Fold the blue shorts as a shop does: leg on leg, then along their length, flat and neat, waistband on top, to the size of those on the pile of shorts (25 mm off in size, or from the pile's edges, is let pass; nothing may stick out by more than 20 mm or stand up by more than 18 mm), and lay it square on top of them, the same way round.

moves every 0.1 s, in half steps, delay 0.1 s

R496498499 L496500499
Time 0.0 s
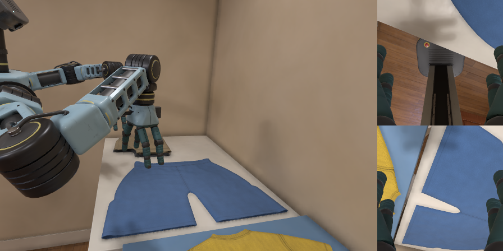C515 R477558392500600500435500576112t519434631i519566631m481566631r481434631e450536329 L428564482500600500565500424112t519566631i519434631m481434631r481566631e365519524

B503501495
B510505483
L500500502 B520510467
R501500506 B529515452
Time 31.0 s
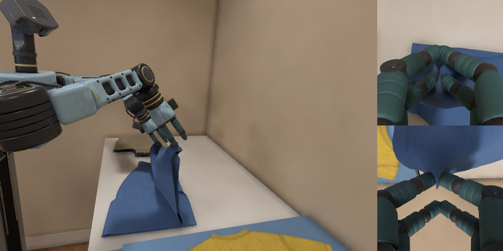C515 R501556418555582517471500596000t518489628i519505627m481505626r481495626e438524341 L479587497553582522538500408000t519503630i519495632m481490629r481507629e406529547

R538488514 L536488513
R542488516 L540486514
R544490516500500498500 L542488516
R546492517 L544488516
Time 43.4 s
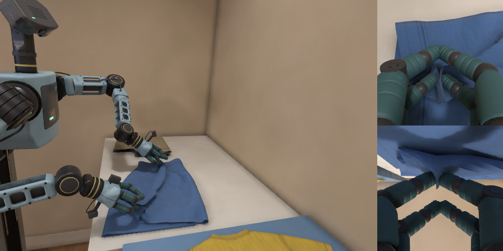C515 R471607410578549540454500589000t519489628i519505627m481505626r481495626e360582352 L479609497579559513516500401000t519503630i519495632m481491629r481507629e407531545

R473502492506500489500e458476508 L475500492500502502500r500461467e505478491
R475502490505500491500e465476507 L475500492e508478489
R477502491505500491500 L475500494502502502500e505480491
R477502493505500491500 L477500495e505482491
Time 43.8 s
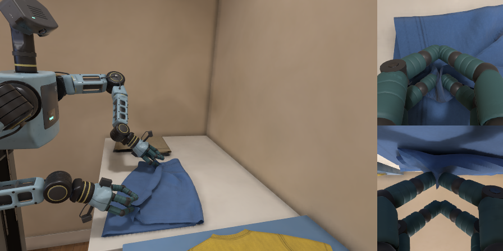C515 R466608409581542542454500589000t519489628i519505627m481505626r481495626e353578354 L475609496579560512515500401000t519503630i519495632m481491629r481507629e408527544

R479502493505500491500 L479500495500502500500e505478491
R479502493505500491500e478480501 L479500495500502500500e506480487
R481502493503500492500e482482501 L479500495500502502500e506480487
R483502493503500492500e484484500 L480500495e506484489
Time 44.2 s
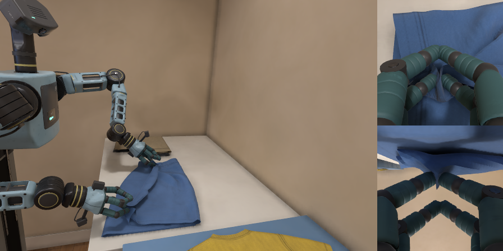C515 R463608407583536543454500589000t519489628i519505627m481505626r481495626e349574353 L471609495579560511514500401000t519503630i519495632m481491629r481507629e409524542

R484502496503500492500 L482500495500502502500e506484487
R486502496503500494500 L484500496e503488492
R490500497503500496500 Le503492492
hold
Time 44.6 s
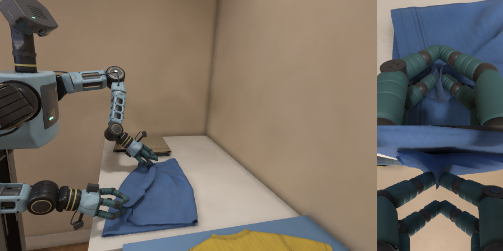C515 R460609406584532543454500589000t519489628i519505627m481505626r481495626e346571353 L468610494578561510513500401000t519503630i519495632m481491629r481507629e410521540

L496500499
hold
hold
hold
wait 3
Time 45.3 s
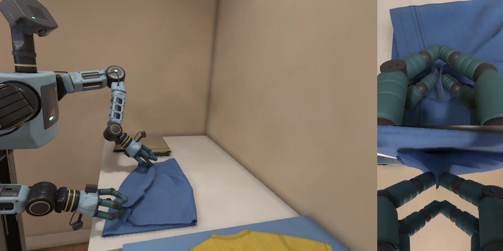C515 R460609406584531544454500589000t519489628i519505627m481505626r481495626e346570352 L468610494578561510513500401000t519503630i519495632m481491629r481507629e410521539

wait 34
R496500499501500496500
R494500499503502490500 L496500499
R492502499506502487500 Le503494494
R490502497508502485500 L494500499
R488502496509502483500 L494500499
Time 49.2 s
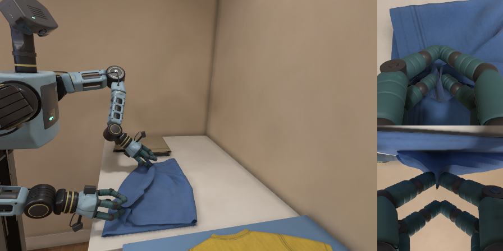C515 R459609406586526544455500589000t519489628i519505627m481505626r481495626e346570352 L467610494578561510513500401000t519503630i519495632m481491629r481507629e411521539

R489500494509504483500e511492481 L494500499e503492494
R488502496509504481500 L492500501e503490492
R487502494509504481500 Le503490490
R487502494509504479500e521500479 L492500499
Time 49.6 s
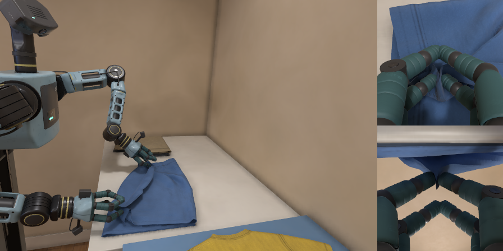C515 R458609405589515543456500590000t519489628i519505627m481505626r481495626e348568349 L467610494578561510513500401000t519503630i519495632m481491629r481507629e411520538

R487502494509504479500e523502479 Le503492492
R488502496509504481500e525504483 L492500499
R488502496509502481500e524508487 L492500499
R488502496509502483500e522508489 Le503492492
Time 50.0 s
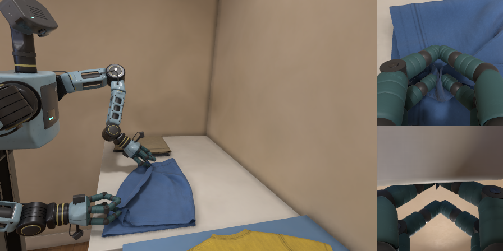C515 R456609404591501541459501591000t519489628i519505627m481505626r481495626e351569345 L466610494578561510513500401000t519503630i519495632m481491629r481507629e412518536

R488500496509502483500e522510489 L494502499
R490500497506502485500e522510491
R490500499506502487500e519508493 L494500501e503494494
R494500499
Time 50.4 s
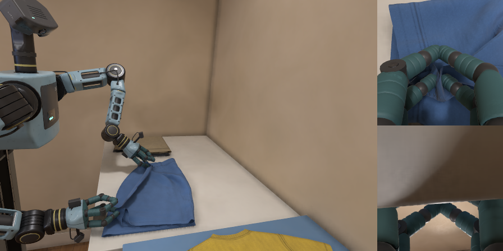C515 R454609404591490540460500592000t519489628i519505627m481505626r481495626e355570343 L465611493578561510513500401000t519503630i519495632m481491629r481507629e412518535

hold
L498500500
hold
hold
hold
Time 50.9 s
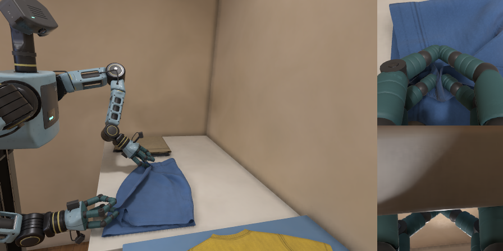C515 R454609404591486539460500592000t519489628i519505627m481505626r481495626e357571343 L465611493578561510513500401000t519503630i519495632m481491629r481507629e413517534

hold
R498500498
R500500498
hold
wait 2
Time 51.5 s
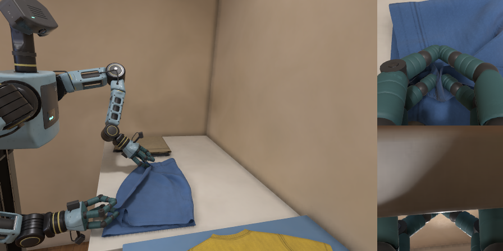C515 R454609403591486539460500592000t519489628i519505627m481505626r481495626e357571343 L465611493578561510513500401000t519503630i519495632m481491629r481507629e413517534

hold
R496498499 L495498503t500470478i500544459m500538470r500462468
R496498497t500524486i500468475m500470476r500530476e507496491 L495498503500500502500t500479486i500534474m500530481r500471480
R497498495t500521489i500472480m500473481r500527481e510494489 L495498505t500497496i500511492m500511496r500490495
R497498493t500520490i500473482m500475483r500525483 Lt500509501i500494499m500497502r500505502e494504511
R495498493t500515494i500481489m500482490r500518490 L495500505500500502500t500512501i500489499m500493502r500510502
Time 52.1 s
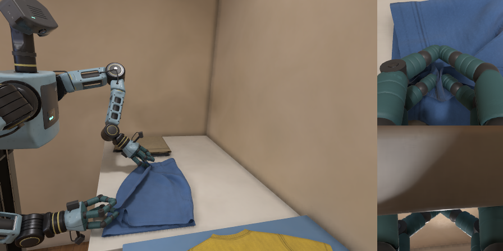C515 R454609403591486539460500592000t519489628i519505627m481505626r481495626e358570342 L464611494578562510513500401000t519505630i519495632m481490629r481508629e412517535

R495498493t500502500i500498500m500499500r500501500 L495500505t500509501i500491500
Rt500493502i500512503m500512504r500488504 L495498505t500508500i500490500m500491501r500511501e491504517
R497498495t500489503i500516504m500515504r500485504 L495498505500502502500t500505500i500493500m500494500r500506500e492506515
R497498493t500488502i500518503m500514503r500486503 L495500505t500506500i500493500m500494500r500505500e492504515
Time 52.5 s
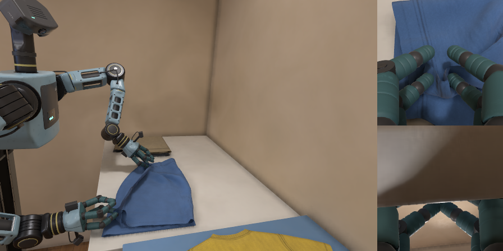C515 R453609402591486539460500592004t519488629i519508628m481507628r481493628e358569341 L464611495577563510513500401014t519516631i519485631m481484631r481517631e411518537

R497498493t500493501i500510502m500510502r500490502 L495500505500500502500t500506500i500493500m500495500r500504500e495502509
R497498493t500496500i500506500m500507500r500493500 Lt500505500i500494500m500495500r500504500e494504511
R497498495t500496500i500505500m500507500r500493500 L497498504498500502500t500505500i500494500m500494500r500505500
R497498495t500496500r500494500 L495498505t500504500i500495500r500504500e490508517
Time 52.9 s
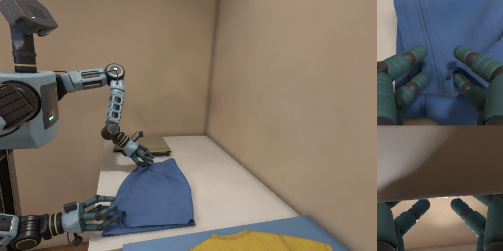C515 R453609401591486539460500592030t519477631i519523631m481522631r481479631e358569340 L463611495576564510512500401029t519523631i519477631m481478631r481523631e410518539

R497498495t500495500i500505500m500506500r500494500 L495498505500500502500t500505500i500495500m500494500r500506500e487516522
R497498495t500496500i500504500m500505500r500495500 L495500505t500504500i500496500e489516521
R497498495t500495500i500505500m500506500r500495500 L495500505500500502500t500505500i500495500m500494500r500506500e490514517
R497498493t500496500i500505500r500495500 Lt500504500i500495500e490512517
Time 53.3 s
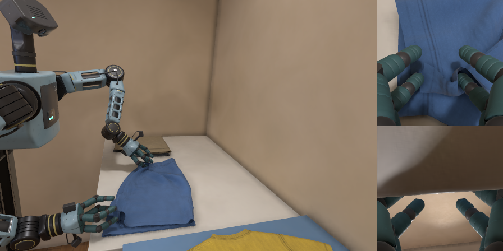C515 R453609400591486539460500592040t519472631i519528631m481528631r481472631e358568340 L463611496576565510512500401040t519528631i519472631m481472631r481528631e408520543

R495500493t500495500i500505500m500505500r500495500 L495498505t500505500i500494500m500494500r500505500
R495498493t500496500i500505500m500504500r500495500 L495500505500500502500t500505500r500505500e487514518
R497498495 L495500505e487512518
Rm500502500 Lt500502500e490514515
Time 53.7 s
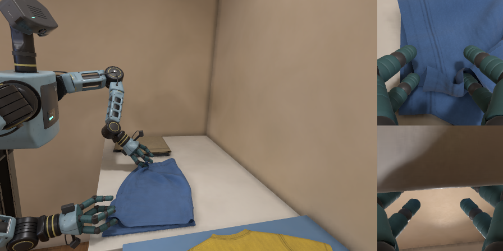C515 R453609399591486539460500592051t519466631i519533631m481533631r481467631e358567339 L463611497575565509512500401051t519534631i519466631m481466631r481533631e406522545

L498498502r500501500
hold
hold
hold
L489498506499500504500
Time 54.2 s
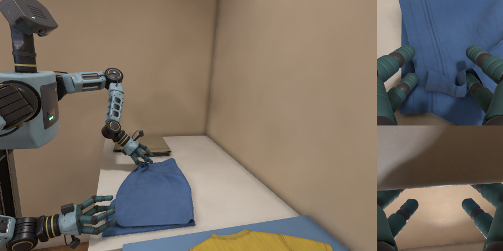C515 R453609398591486539460500592054t519465631i519535631m481535631r481465631e358567339 L462611497575566509512500401054t519535631i519465631m481465631r481535631e405524547

L480498511499500508500e484498516
L471496516498500512500e469502532
L469494516498500514500i500499500m500499500r500501500e462506539
L469492520498500516500e458506538
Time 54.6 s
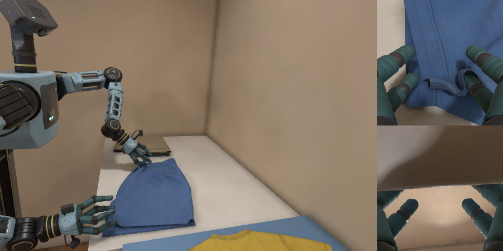C515 R453609398591486539460500592054t519465631i519535631m481535631r481465631e358567339 L460611499572569509512500401054t519535631i519465631m481465631r481535631e402524550

L469490522498498516500e454510540
L468486526498496516500e452506538
L468482528497496518500t500501500i500499500m500499500e448504537
L467472530497494518500e444500536
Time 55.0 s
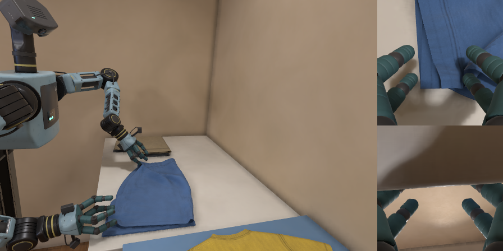C515 R453609398591486539460500592054t519465631i519535631m481535631r481465631e358567339 L454609503565576509513500401055t519535631i519465631m481465631r481536631e394525557

L467464532497492518500e438502538
L469454534496492516500e432502535
L471448536496492516500t500501500i500499500m500499500r500501500e435494527
L476446537498492516500e442486522
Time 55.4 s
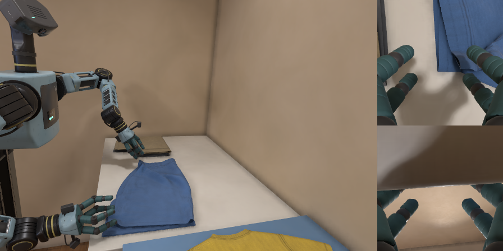C515 R453609398591486539460500592054t519465631i519535631m481535631r481465631e358567339 L449604509556582510517500402056t519536631i519464631m481464631r481536631e384525563

L482446538498492514500
R498500498 L487448536499494510500
L489448537499494506500i500499500m500499500r500501500
L491448537499494506500
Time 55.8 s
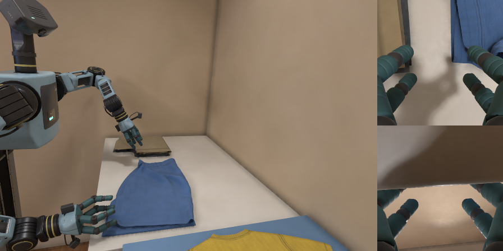C515 R453609398591486539460500592054t519465631i519535631m481535631r481465631e358567339 L445594515549587510522499402057t519537631i519464631m481464631r481537631e373523567

L493448537
L495448536499496504500
L497450536499494504500t500501500i500499500m500499500r500501500
L501450535499494504500
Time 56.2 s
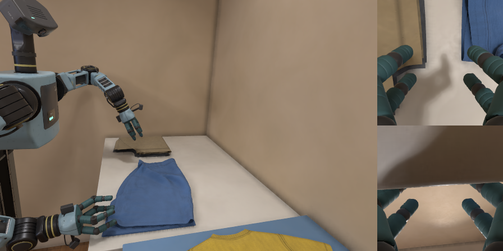C515 R452609398591486539460500592054t519465631i519535631m481535631r481465631e358567339 L443585522546588511524499403058t519537631i519463631m481463631r481537631e365522569

L503452533499496504500
L506454531499496504500
L506456529499496504500t500501500i500499500m500499500r500501500
L508458527
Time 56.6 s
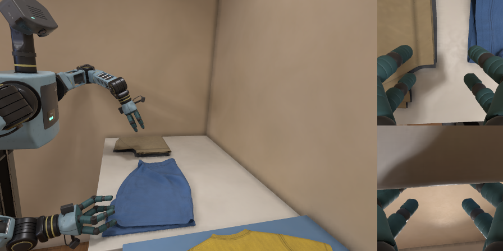C515 R452609398591486539460500592054t519465631i519535631m481535631r481465631e358567339 L444577528543589511527499404059t519538631i519463631m481462631r481538631e361521569

L508460525500498502500e494484497
L510462526500496502500e498486498
L509466522e503486496
L506478513502498502500
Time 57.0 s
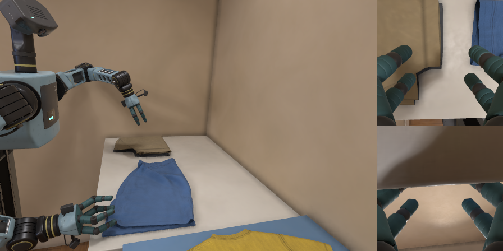C515 R452609398591486539460500592054t519465631i519535631m481535631r481465631e358567339 L446569533542590512529499404060t519538631i519462631m481462631r481538631e359519569

L503488507
hold
L498498500500500500500
hold
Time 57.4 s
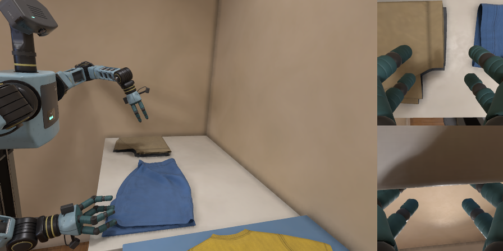C515 R452609398591486539460500592054t519465631i519535631m481535631r481465631e358567339 L447567535540591512530500404060t519538631i519462631m481462631r481538631e360518569

Rt500496500i500504500m500504500r500496500 L498500498
R501494496497498504500 L501504496
R503486494497494508500i500503500r500497500e514472472 L501508492
R505474493497488510500e583440427 L504510488
R507478493494488513500e670412399 L504510486
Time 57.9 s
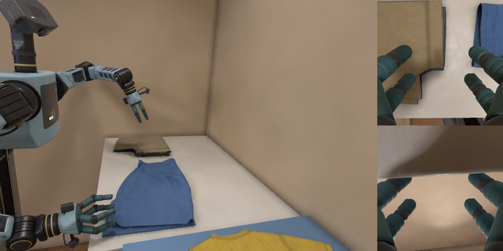C515 R453607398590489541459500591061t519462631i519538631m481538631r481462631e359565337 L447568534540591512530500404060t519538631i519462631m481462631r481538631e360518568

R511484492491488517500e748386408 L504512486
R514490488487490518500 L506514487
R514488488485490518500 L506514487
R516484490485490518500e726394555 L504516486
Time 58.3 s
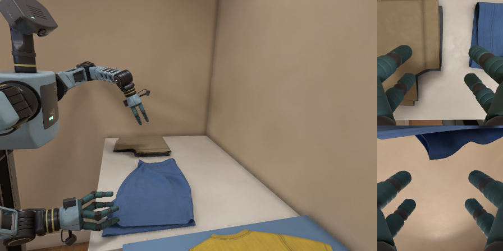C515 R454604396587500549451500587061t519461631i519538631m481538631r481462631e395547322 L448570531541591513530500404060t519538631i519462631m481462631r481538631e362518568

R515480492485490518500e664400570 L502516486e512498500
R517478492485488518500e604406563 L502516486e515496496
R520480491487488518500e567406554 L502514484
R521482493487488520500e540408546 L505514482
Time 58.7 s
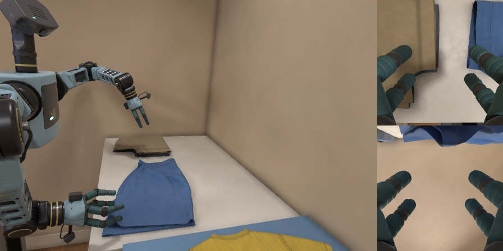C515 R457602395582515555444501583061t519461631i519538631m481538631r481462631e429528332 L449573529540591513530500404060t519538631i519462631m481462631r481538631e365517568

R523484497487488520500e524412542 L505516482
R522488499485488522500e516418545 L505518482
R526490504485494522500e514422546 L505520482
R531490509482502524500 L505520482
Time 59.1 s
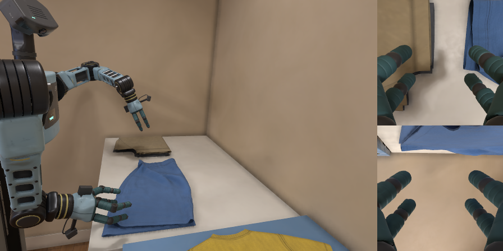C515 R461600395574531559437500578061t519461631i519538631m481538631r481462631e435513341 L450576526540591513530500405060t519538631i519462631m481462631r481538631e368516567

R538492514482506526500e496432540 L505520482
R544492516480508525500e484436530 L505518482
R548492517480508525500e477442521 L505518480
R548492517480508525500e475450519 L505518479
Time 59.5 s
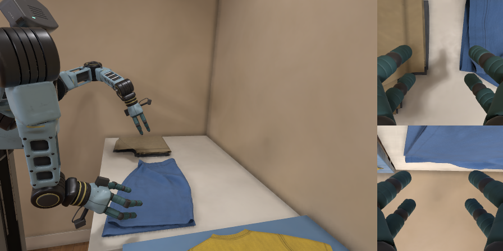C515 R469599397570548553440499580061t519461631i519538631m481538631r481462631e435500348 L451580523540591513530500405060t519538631i519462631m481462631r481538631e372516566

R546494515480508527500e479456519 L507518481
R542494514480508527500e486460526 L507520481
R533494513482508528500e493462533 L507520481
R523494511482508526500e498464542 L505520480
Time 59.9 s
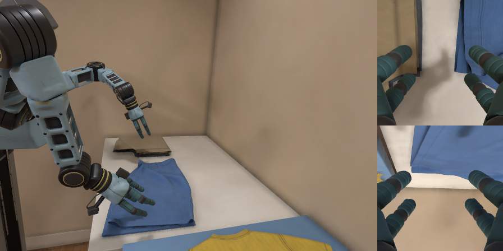C515 R477599399563565542444500583061t519461631i519538631m481538631r481462631e431492351 L453583519540591513530500405060t519538631i519462631m481462631r481538631e377516564

R510496516484512524500e504466553 L505518482
R499498524487516522500e509474552 L505518482
R488502541489520521500e514488540 L505518482
R480504556491522521500e520502529 L505518482
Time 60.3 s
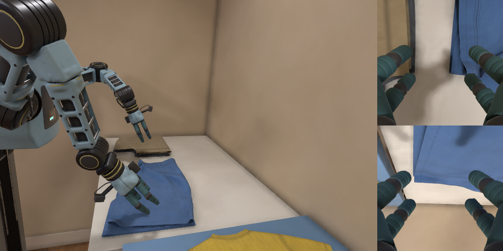C515 R479599403555577531451500587061t519461631i519538631m481538631r481462631e431486360 L454587516540591513530500405060t519538631i519462631m481462631r481538631e381516563

R474506567491522521500e529514524 L505518482
R471508573491522521500e537522524 L505518482
R469510572491520519500e541530524 L505516482
R468510566493520519500e541536524 L505516482
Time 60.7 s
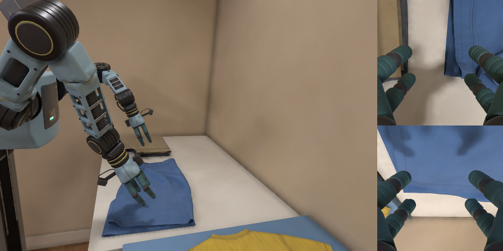C515 R475600414549585519463500593061t519461631i519538631m481538631r481462631e436487365 L455590513540591513530500405060t519538631i519462631m481462631r481538631e385517561

R467512558496522516500e541538522 L504516484
R465512549499524510500e542542520 L504514484
R460514543499524506500e542548520 L504514484
R454516536501522504500e538552518 L504514486
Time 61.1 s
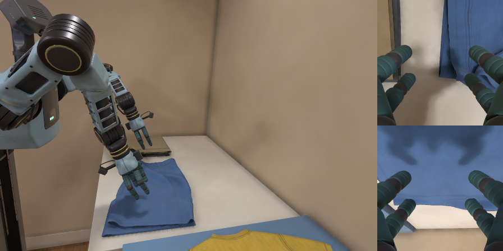C515 R469602425544589510476500597061t519461631i519538631m481538631r481462631e443494369 L457593510540591513530500404060t519538631i519462631m481462631r481538631e388518559

R453518532502522502500e538556518 L504512486
R452518527502520502500e536560517 L504512488
R450516525500520502500e534564515 L502510488
R454516522500516502500e531564512 L502510488
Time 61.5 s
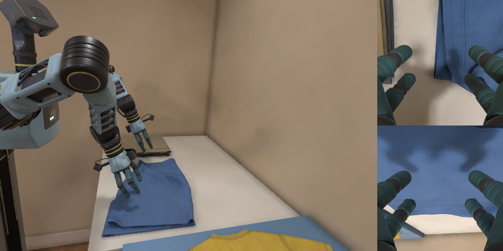C515 R461606430543590504490500599061t519461631i519538631m481538631r481462631e450503373 L458595508540591512530500405060t519538631i519462631m481462631r481538631e391519558

R468510514500512502500e519546509
hold
R494502501
hold
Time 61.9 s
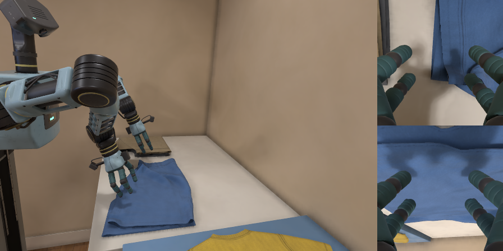C515 R456607433542591501497500600061t519461631i519538631m481538631r481462631e454511375 L458597507541591512530500404060t519538631i519462631m481462631r481538631e393519557

L498500500
L498500500
hold
R498500498502498500500
R499504494
R497506490500496500500
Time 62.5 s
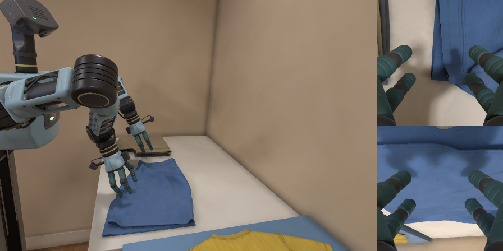C515 R456608433542591502496500600061t519461631i519538631m481538631r481462631e454512375 L458597507541591512530500404060t519538631i519462631m481462631r481538631e393519557

R496510485500496500500
R496512485500494500500
R496514485500494500500
R496514485500494500500
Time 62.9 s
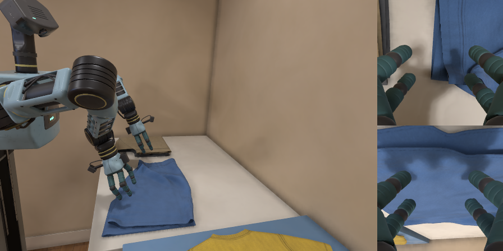C515 R456609431542591503494500600061t519461631i519538631m481538631r481462631e454512373 L458597507541591512530500404060t519538631i519462631m481462631r481538631e393519557

R496516487500496500500
R497516490
R497516490500498500500
R497516492
